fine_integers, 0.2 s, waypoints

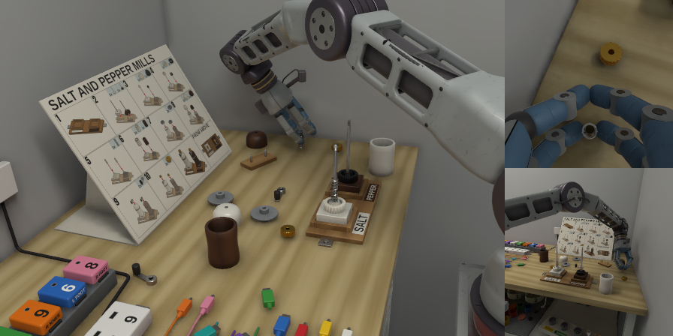R 758 -520 890, -54 -20 -82, -35 94 0, 0, tips 19 -5 146, 18 7 146, -18 13 147, -18 -12 147. Base. Camera 435 616 1376, 34 -83 -44, -93 -36 -6
75763,-51970,89030,4512,-25000,1377,0,1867,-531,14631,1842,748,14607,-1842,1284,14672,-1842,-1193,14684,0,0,0

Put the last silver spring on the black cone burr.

75763,-51970,89130,4513,-25000,1377,0,1867,-283,14510,1842,363,14406,-1842,556,14412,-1842,-482,14442,2,2,0
